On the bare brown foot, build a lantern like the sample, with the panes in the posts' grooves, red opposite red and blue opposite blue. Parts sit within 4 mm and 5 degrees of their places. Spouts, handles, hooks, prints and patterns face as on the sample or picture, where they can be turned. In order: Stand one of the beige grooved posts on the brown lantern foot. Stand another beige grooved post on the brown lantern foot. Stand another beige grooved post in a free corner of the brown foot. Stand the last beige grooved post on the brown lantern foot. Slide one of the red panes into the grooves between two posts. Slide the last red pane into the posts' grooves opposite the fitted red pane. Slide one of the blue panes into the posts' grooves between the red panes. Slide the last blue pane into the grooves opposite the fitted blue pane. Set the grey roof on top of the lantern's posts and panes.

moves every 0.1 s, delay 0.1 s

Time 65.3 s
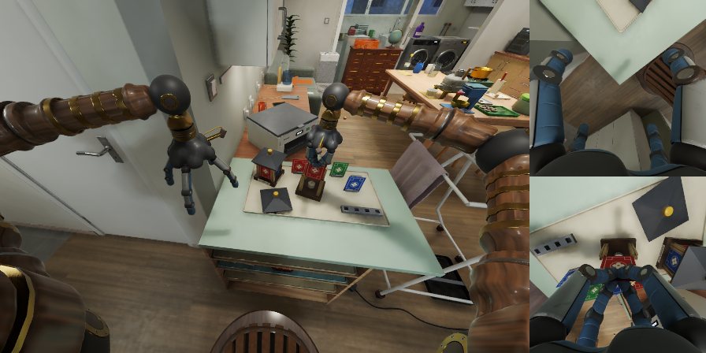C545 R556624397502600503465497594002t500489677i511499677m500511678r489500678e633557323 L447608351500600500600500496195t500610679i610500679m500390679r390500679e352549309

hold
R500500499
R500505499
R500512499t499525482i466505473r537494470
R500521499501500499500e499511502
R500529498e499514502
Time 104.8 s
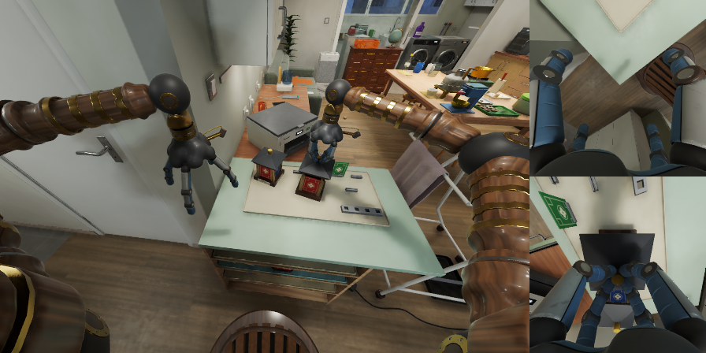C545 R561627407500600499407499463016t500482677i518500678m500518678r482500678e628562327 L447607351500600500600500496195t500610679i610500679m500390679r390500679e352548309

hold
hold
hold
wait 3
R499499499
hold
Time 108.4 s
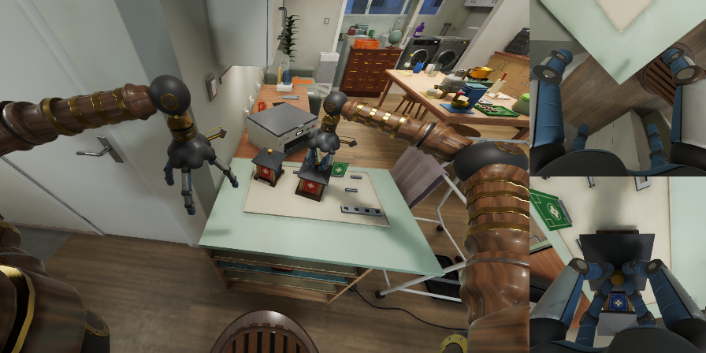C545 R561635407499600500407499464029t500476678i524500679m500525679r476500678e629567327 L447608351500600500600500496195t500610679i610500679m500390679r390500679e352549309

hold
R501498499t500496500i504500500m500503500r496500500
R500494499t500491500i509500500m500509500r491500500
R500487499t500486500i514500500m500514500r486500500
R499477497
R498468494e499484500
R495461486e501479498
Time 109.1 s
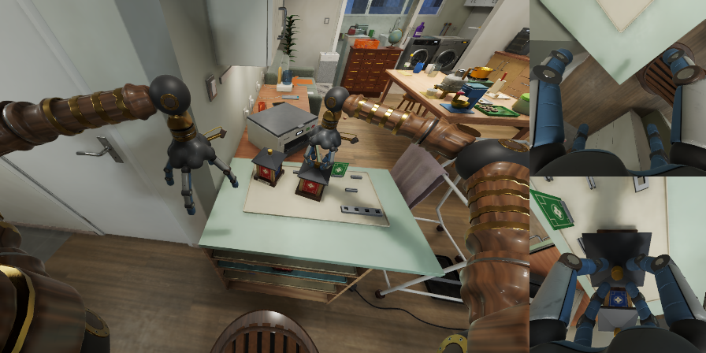C545 R561629407499600500407499464055t500462678i537500679m500537679r463500678e629564327 L447608351500600500600500496195t500610679i610500679m500390679r390500679e352549309

R492458478e502477496
R490464475i501500500e503481495
R490472475e503489496
R492482481e501492498
R496490488
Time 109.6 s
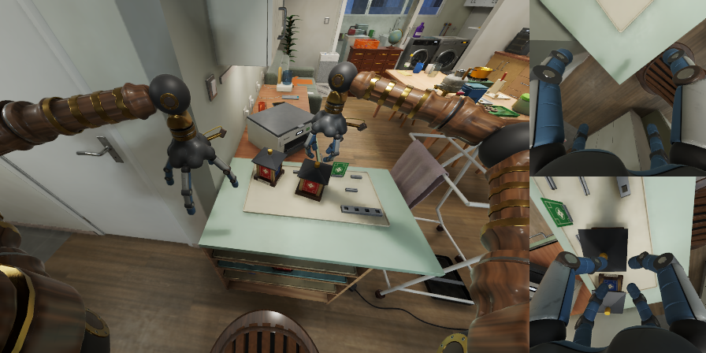C545 R556610396499600501407499464059t500461678i540500679m500540679r461500678e632553324 L447607351500600500600500496195t500610679i610500679m500390679r390500679e352549309

R498496494
hold
hold
hold
hold
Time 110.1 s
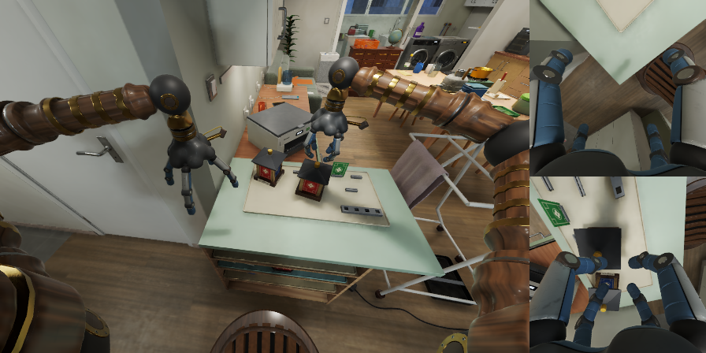C545 R555607393499600500407499464060t500461678i540500679m500540679r461500678e632552323 L447608351500600500600500496195t500610679i610500679m500390679r390500679e352549309

hold
hold
hold
hold
hold
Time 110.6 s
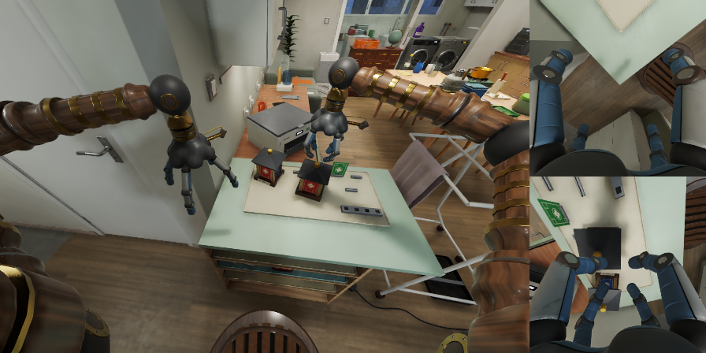C545 R555607393499600500407499464060t500461678i540500679m500540679r461500678e632552323 L447607351500600500600500496195t500610679i610500679m500390679r390500679e352549309

hold
hold
hold
hold
hold
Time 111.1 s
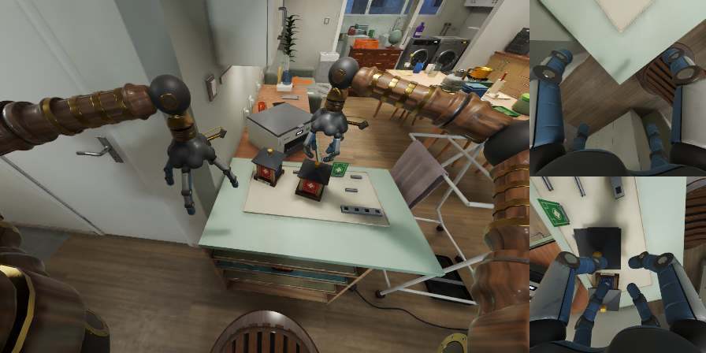C545 R555607393499600500407499464060t500461678i540500679m500540679r461500678e632552323 L447608351500600500600500496195t500610679i610500679m500390679r390500679e352549309

done
